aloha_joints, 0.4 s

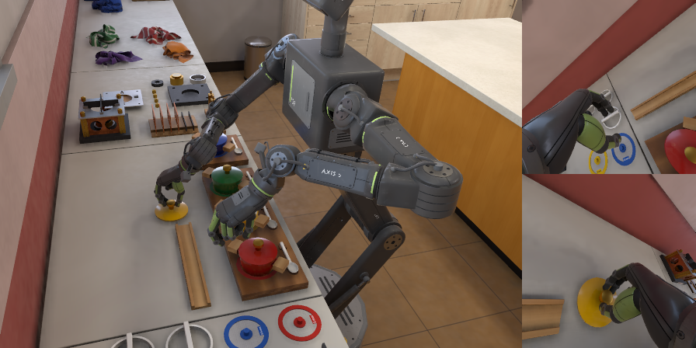R joints 42 17 -67 98 8 -101 90, 474 -65 43, -1 -1 -100, 87 -49 0, 23, tips 14 27 124, 24 65 125, 6 66 125, -10 43 56, -22 41 51. L joints 29 92 -32 134 61 -61 51, 385 337 228, -1 0 -100, -100 1 1, 42, tips 15 -18 124, 24 -75 125, 6 -76 125, -10 -40 66, -21 -39 60. Torso joints 456. Base. Camera 599 1097 936, -28 -78 -56, -95 31 4
[0.502, 1.607, -0.554, 2.347, 1.070, -1.070, 0.892, 0.44, 0.015, -0.018, 0.124, 0.024, -0.075, 0.125, 0.006, -0.076, 0.125, -0.010, -0.040, 0.066, -0.021, -0.039, 0.060, 0.730, 0.291, -1.178, 1.702, 0.132, -1.767, 1.570, 0.24, 0.014, 0.027, 0.124, 0.024, 0.065, 0.125, 0.006, 0.066, 0.125, -0.010, 0.043, 0.056, -0.022, 0.041, 0.051, 0.456, 0.000, 0.000, 0.000]

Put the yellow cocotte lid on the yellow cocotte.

[0.502, 1.610, -0.554, 2.348, 1.071, -1.068, 0.893, 0.44, 0.015, -0.018, 0.124, 0.024, -0.076, 0.125, 0.006, -0.076, 0.125, -0.010, -0.040, 0.066, -0.021, -0.039, 0.059, 0.783, 0.511, -1.253, 1.824, 0.322, -1.326, 1.133, 0.33, 0.014, 0.024, 0.124, 0.024, 0.069, 0.125, 0.006, 0.070, 0.125, -0.010, 0.042, 0.057, -0.022, 0.040, 0.054, 0.455, 0.000, 0.000, 0.000]
